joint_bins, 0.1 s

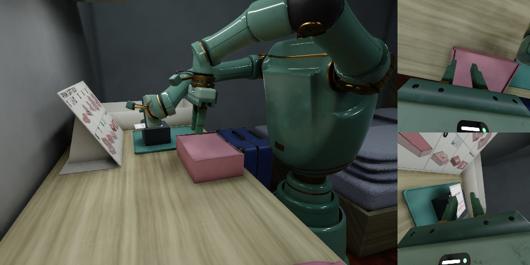R joints 99 0 -107 56 109 -159 104, 652 -189 145, 30 -89 -34, 5 -35 94, 30. L joints 129 25 -114 104 128 -84 101, 508 91 160, 14 0 -99, 4 -100 0, 34. Torso joints 241. Base. Camera 673 726 355, -25 -92 -30, -96 26 -1

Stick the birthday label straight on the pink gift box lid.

127 127 128 126 126 130 126 70 127 128 128 127 128 128 127 79 128 128 128 128
